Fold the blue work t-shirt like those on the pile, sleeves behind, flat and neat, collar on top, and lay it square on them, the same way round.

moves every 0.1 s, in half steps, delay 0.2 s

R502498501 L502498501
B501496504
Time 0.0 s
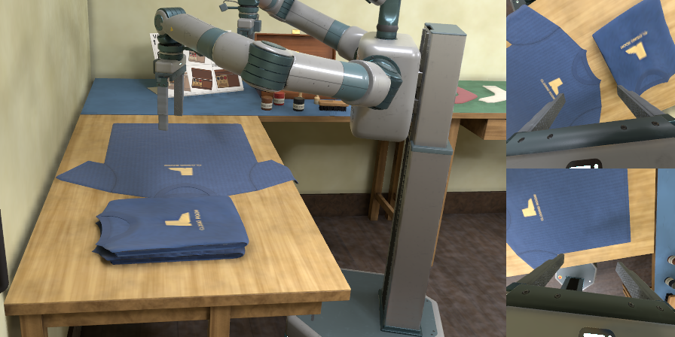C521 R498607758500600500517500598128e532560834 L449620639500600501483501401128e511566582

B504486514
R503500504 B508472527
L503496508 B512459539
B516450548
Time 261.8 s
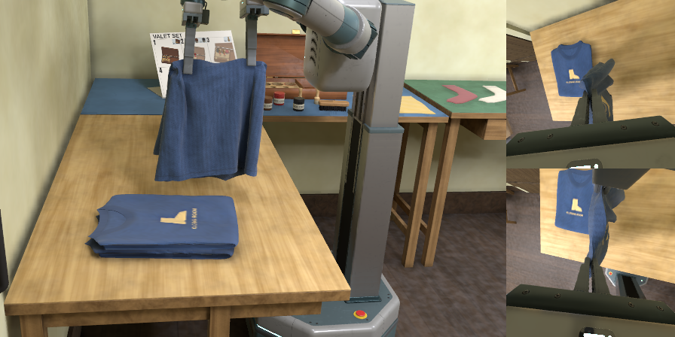C521 R501581644503597476486524596006e479510743 L460587637495597474487525596008e521525593

R501566518 L500566515488502501500
R500562529492500498500 L499560526489500499500
R498556541492500498500 L499554539
R496546551492500498500 L497546549494500499500
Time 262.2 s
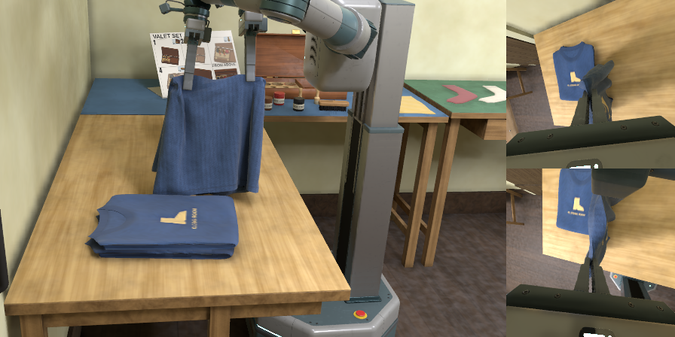C521 R501592645504595470487531594006e475515746 L460598637492594468487531594008e519529593

R494536561492500498500 L495536559494500499500
R495528568494500499500e470502559 L494526565494502499500
R494522570494500499500 L493520567494500499500
R494520570494500499500 L495520568494500499500
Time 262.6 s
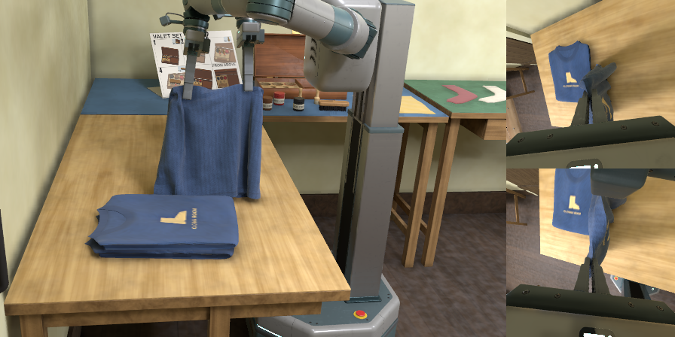C521 R500599652505594465487535593006e469518753 L459605644493593464487535593008e511531598

R495522568494500499500 L495522568494500499500
R495526568494500499500 L493526567494500499500e441502561
R494530565494500499500 L494528565494500499500
R494532565494500499500 L495530564494500499500
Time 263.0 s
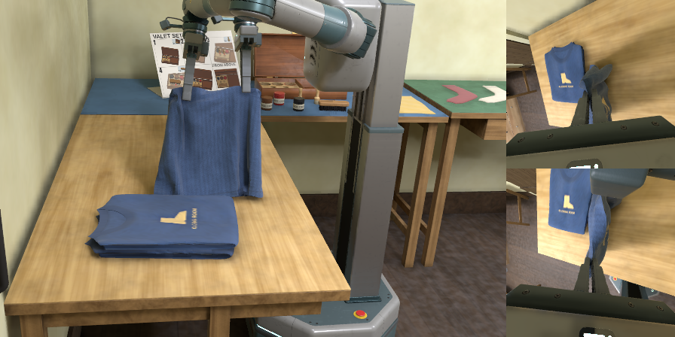C521 R499603663505592462487539591006e465518763 L457609655493592461487538592008e501531607

R494534565494500499500 L495532564494500499500
R495536564 L494536561
R495540562496500498500e479522554 L494538561496502500500
R495542559 L495542559496502500500
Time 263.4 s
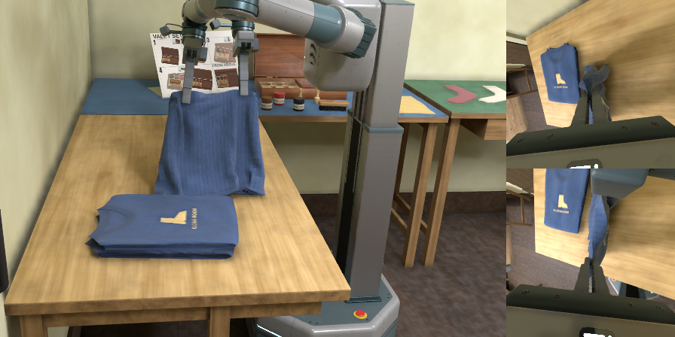C521 R497609673505591458487542590006e461520773 L456615665494590458487542590008e492532617

R495544557496500498500 L495544557
R495546557 L495544557497500501500
R495546557 L496546556497500501500
R494546557497500501500 L494546555497500501500
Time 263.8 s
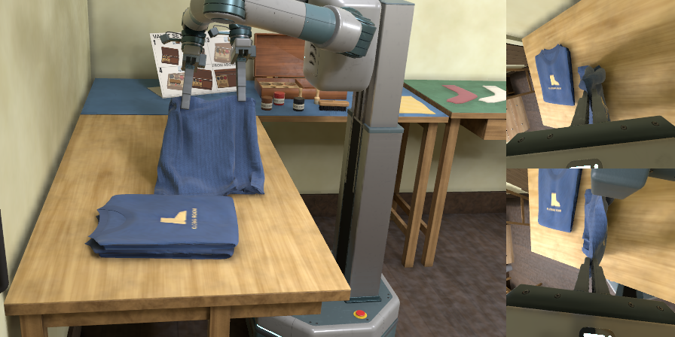C521 R496616683506590457488544589006e458523781 L455622674494589456488544589008e485535626

R496546556497500501500 L494546555496500500500
R496546556496500500500e485540555 L494546557
R496546556 L495546557496500500500e467530571
R495546557496500498500 L495546557e470532570
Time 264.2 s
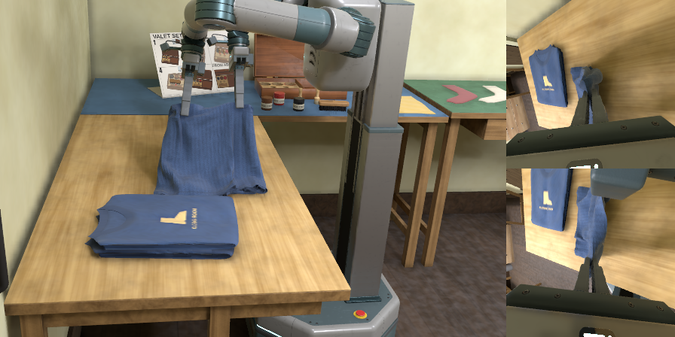C521 R495623691506589455488545588006e454529789 L453629682494588454488545588008e479541635

R495546557 L496544556496500500500
R496546556496500498500 L496546556
R496548556 L495546553496502500500
R494548555497500501500 L495546553496502500500
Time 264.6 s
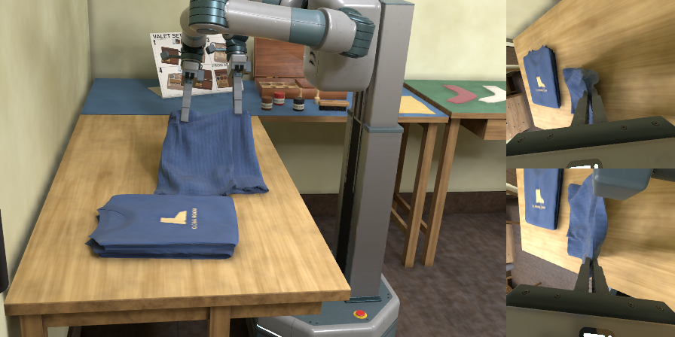C521 R493631700507588454488547588006e452536798 L452637691494587452488547587008e474546646

R496548556497500501500 L494544555496502500500
R494546555 L496544556496500500500
R496548556496500500500e505546566 L495546553496500500500
R495548553e506546569 L495546553496500500500
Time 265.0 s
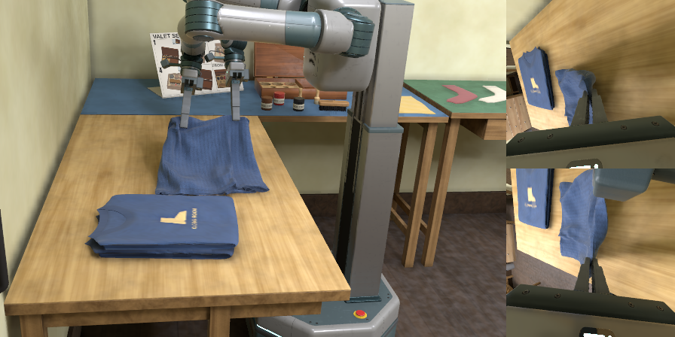C521 R492639709507588452488548587006e451545808 L451645700494586449488550586008e470552657

R495548553e508548568 L496546551496500500500
R496548551498500499500e511548567 L496548551494500499500
R497548554496500498500e515544571 L496548551494500499500
R498548552e517544568 L496548551492500498500
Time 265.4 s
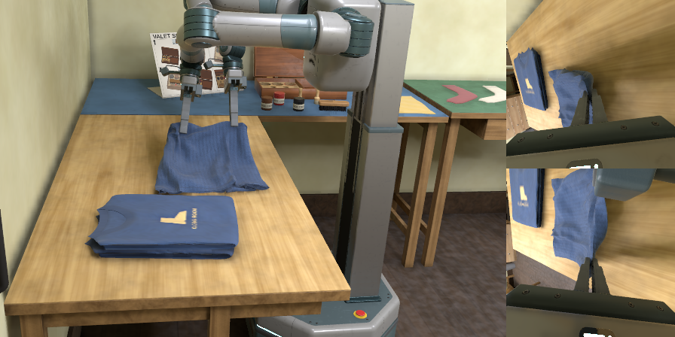C521 R491647718507587450488550586006e452553819 L450652709495585447488552584008e468559668

R495548553496500500500e520540567 L496546551492500498500
R496548551 L496546551491502500500
R496550551497502501500 L497548549493502501500
R495548548497502501500 L495546548493502501500
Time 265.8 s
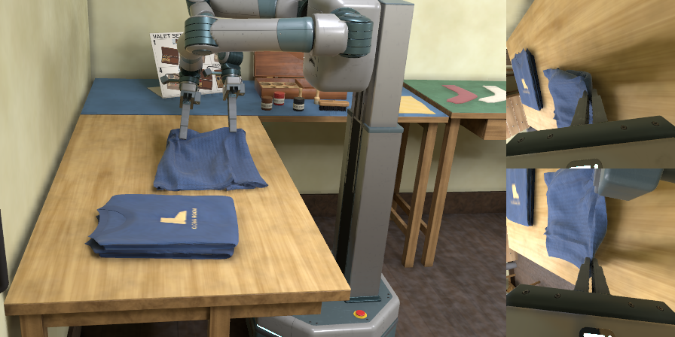C521 R490655726508585449488552585006e454561830 L449661717496582443489556582008e468566680

R497546545 L496542542494500499500
R497540540498500499500 L498538539494500499500
R498532532498500499500 L499530530496500500500
R498524523 L501522522
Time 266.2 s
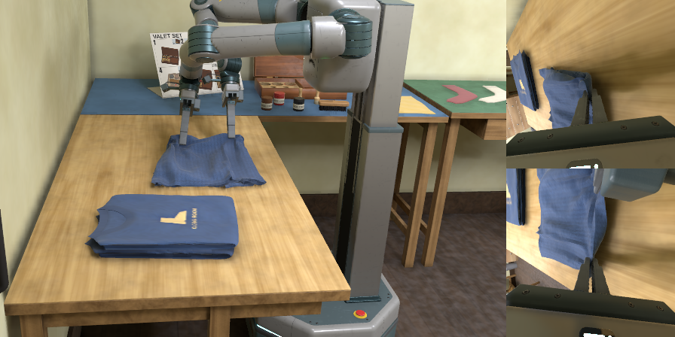C521 R489663734507585447489553584006e458567840 L447668725496580440489560579008e469574691

L500512513
R502506505
Re499492502
L501502498500500500500
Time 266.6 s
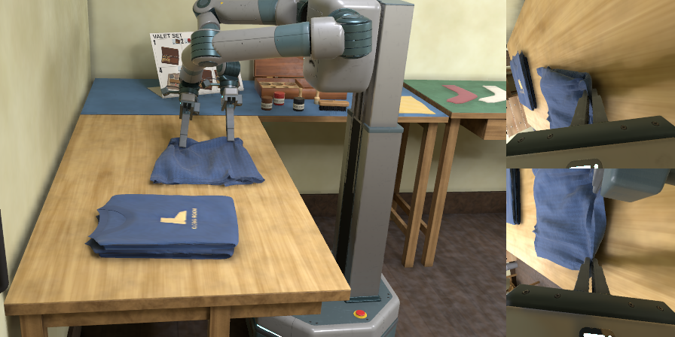C521 R488667738507584446489554583006e461570845 L447672729496578438489561578008e470578698

hold
hold
hold
hold
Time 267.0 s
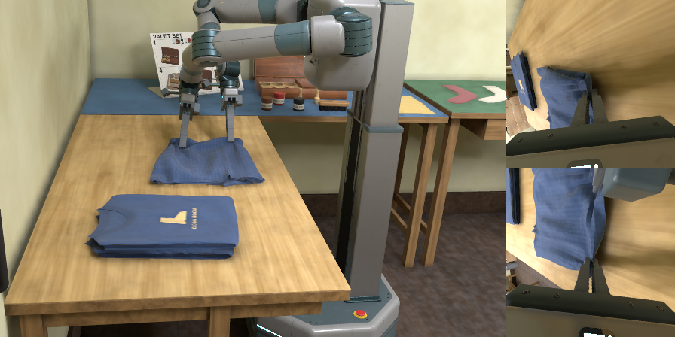C521 R488667738507584446489554583006e461570845 L447672729496578437489562578009e471579699

hold
R501498494
hold
hold
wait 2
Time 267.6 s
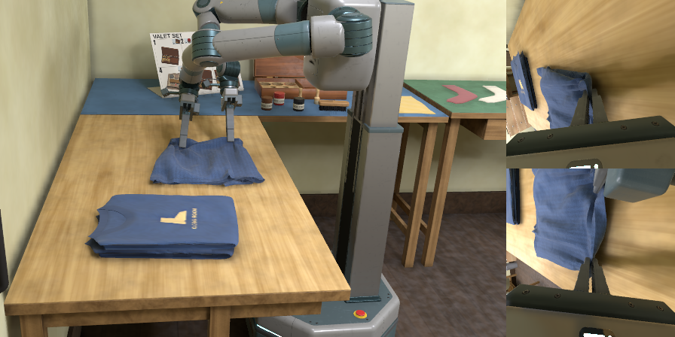C521 R488667738507584447489554583006e461570845 L447672729496578437489562578009e471579699

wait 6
R502498496500500500503 L502496496502500501504
R503496493500500500511 L503494495502500501509
R502494490 L503492493
R502494490500500500508 L503492493502500501509
R503494493 L502490490
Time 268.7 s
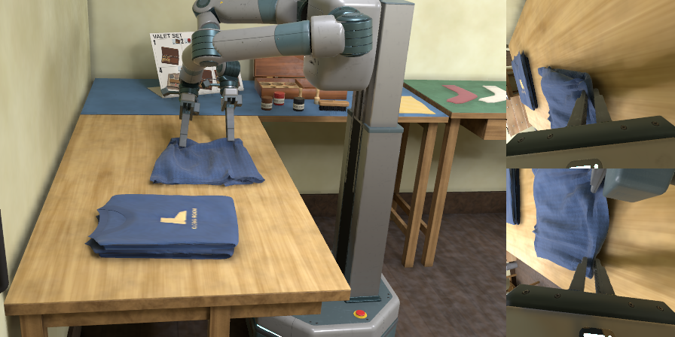C521 R488667738507584447489554583017e460570844 L447671728496578437489562578017e471578699

R503494493500500500509 L503492493502500501509
R503494493 L502488490
R504494491 L503492493
hold
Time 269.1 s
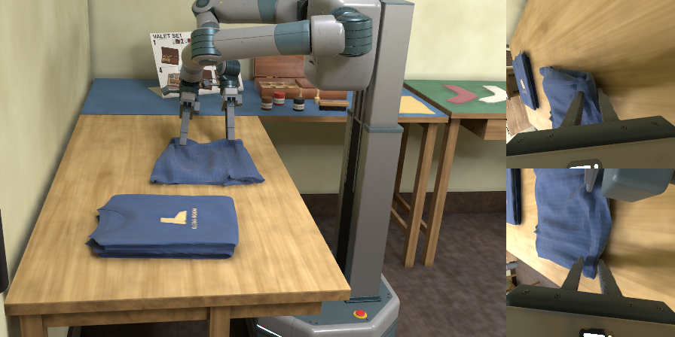C521 R488666736508584446489554583034e460570843 L447670727496578438489562578034e470577697

L503494495
hold
hold
hold
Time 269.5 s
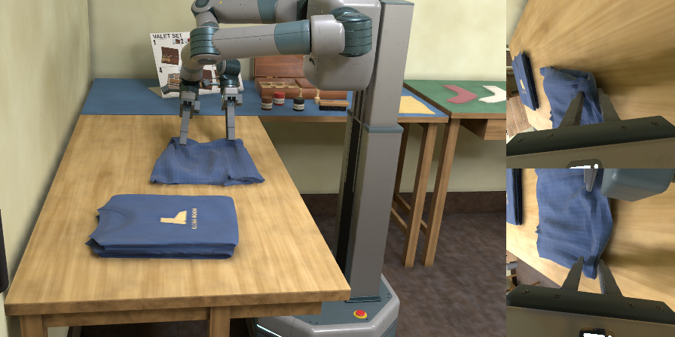C521 R488666736508584446489554583034e460570842 L447669726496578438489561578034e470576696

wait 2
L502498496
L503496495
hold
L503498495
hold
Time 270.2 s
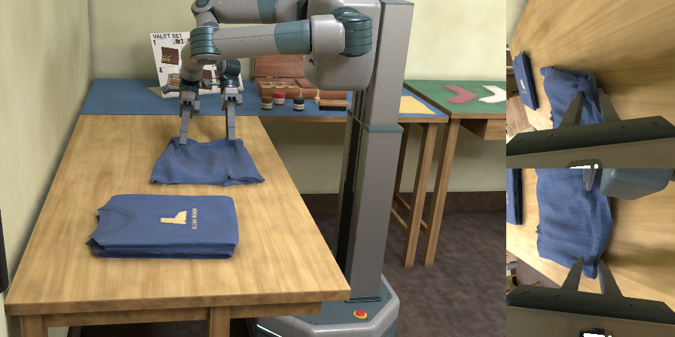C521 R489666735508584446489554583034e460570842 L447669726496578438489561578034e470576695

hold
hold
L503498499
R502494501500500500503 L502494501501500498500
R500486504502500501500 L502486505504498497500
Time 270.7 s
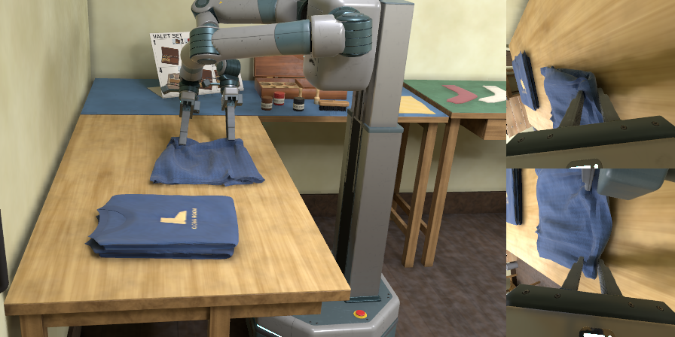C521 R489666735508584446489554583034e460570842 L447669725496578438489561578034e470576695

R499476511504500502506 L500472509509496495506
R500462515508500502500 L499458511514494493500
R501452516513500501507 L499444511522492490503e490460460
R504444506519500502500 L499436502529490489500
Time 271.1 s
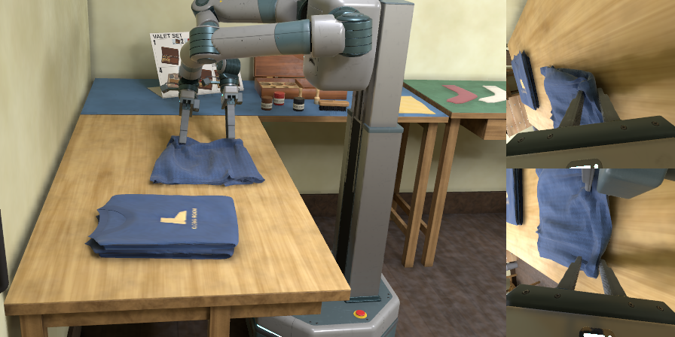C521 R488664736507584447489554584043e460568843 L447668726498579439489560579041e469575694

R507444490525500503500 L498434486533492491500
R513452462527498504500 L495440463533494495500
R520460439527498504500 L494450442531496499500
R525470423524500505500 L493460426528498502500
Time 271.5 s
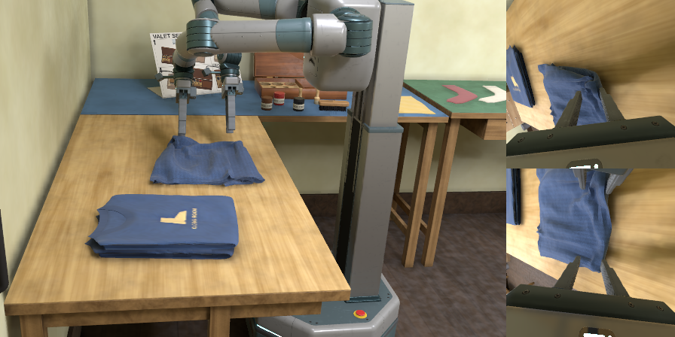C521 R488656738506589454488546588050e457557838 L447658727504587451488549586044e468568685

R528476416521500503500 L491468419523500502500
R531482415519500502500 L490474416521500503500e519478379
R529486414519500502500 L491478414519500502500
R530488412518500504500e503468347 L490482414521500503500
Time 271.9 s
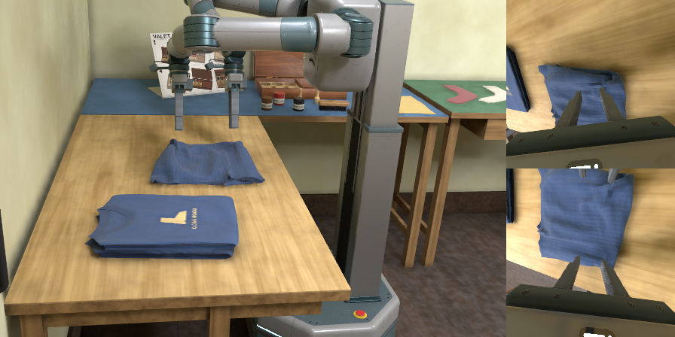C521 R491651727505594467487533594050e452548814 L445651717504594466487535593044e469562664

R530490412518500504500e513472349 L490488412521500503500
R530494412518500504500e518476356 L489492409521500503500
R528496412519500502500e524484363 L489494411521500503500
R530502412517500501500e526498373 L490500412519500502500
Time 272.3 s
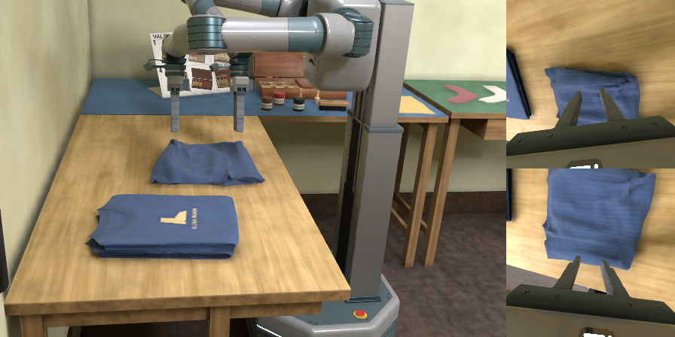C521 R496649714503597478487523597050e451543789 L443649703503597477487524596044e473560644

R531508415514500502500e533506376 L490508412517500501500
R532514418514500502500 L490514412514500502500
R531522419514500502500 L490520412514500502500
R531526419514500502500 L491526414514500502500
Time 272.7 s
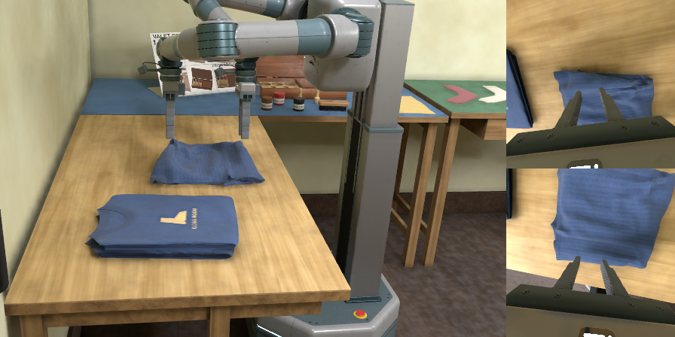C521 R500649699502599488487512598050e456541767 L441649688502599488487513598044e481561626

R529532423513500501500 L490530416514500502500e552522431
R528536425512500503500e532572418 L490536416514500502500e548522439
R528538431512500503500e528596431 L491536421513500501500
R523536440510500502500e523606447 L493538430510500502500
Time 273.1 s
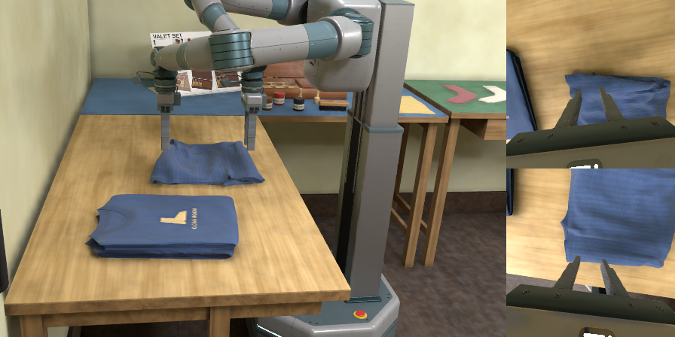C521 R504653686501600496487504599050e462545749 L440653674501600496487504599044e490564613

R521532450508500502500e522594457 L494534442510500502500e526516472
R515526463506500501500e521576468 L496528456e529522471
R512518475e518558475 L499518469505498503500
R509510486504500502500 L499510484
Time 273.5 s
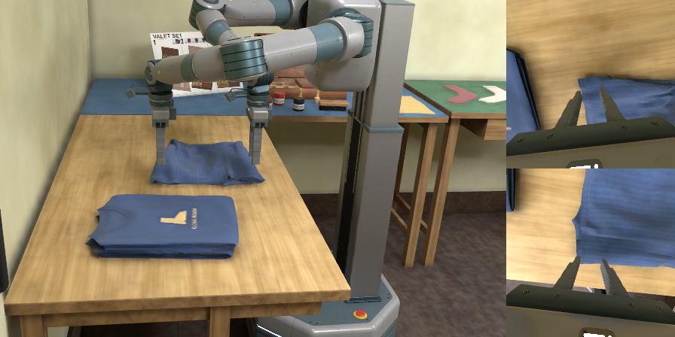C521 R508659675500600503487497599050e466560739 L438659662500600503487497599044e497567605

hold
L502500501500500500500
hold
hold
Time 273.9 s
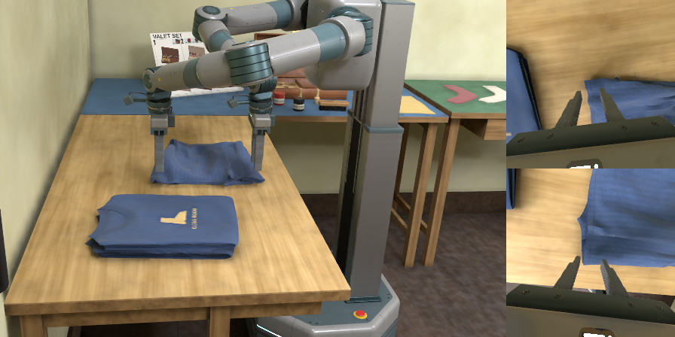C521 R510662672500600506486494599050e469566736 L438662658499600505486495599044e500568602

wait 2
R500498504 L502496505
hold
R499498506
L500498504
hold
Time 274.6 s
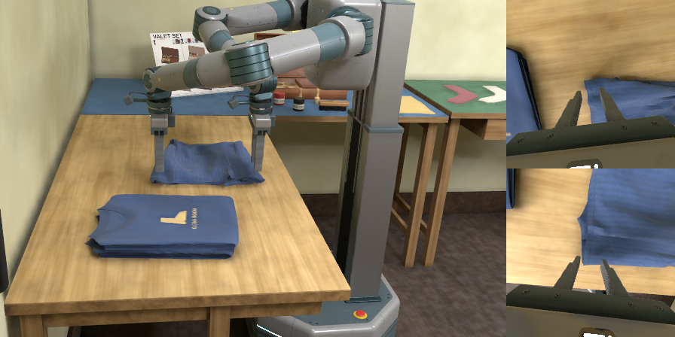C521 R510662672499600506486494599050e469567736 L438662658499600505486495599044e500568602

hold
hold
R502502501e497512505 L503502504
R502506501e500528504 L503506504
R502512501e498538508 L503512504
